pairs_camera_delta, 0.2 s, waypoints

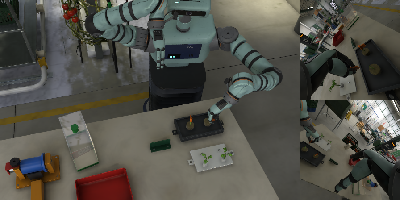R 38 -163 1143, 0 65 76, 5 76 -64, 81, tips 13 -10 103, 18 89 104, 3 90 105. L 270 81 1250, 0 66 75, 86 -38 33, 1, tips 12 -33 104, 18 -46 105, 3 -48 105. Camera 1110, 0 -65 -76

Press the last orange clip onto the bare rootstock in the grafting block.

R: position x=+0 y=+0 z=+0 rotation rx=+0.0 ry=-0.3 rz=-0.3 | L: position x=-9 y=-30 z=+18 rotation rx=+0.5 ry=+0.0 rz=+0.2 grip=-1 thumb thumb_x=+1 thumb_y=-9 thumb_z=-4 index index_x=-1 index_y=+4 index_z=-2 middle middle_x=+1 middle_y=+3 middle_z=-2
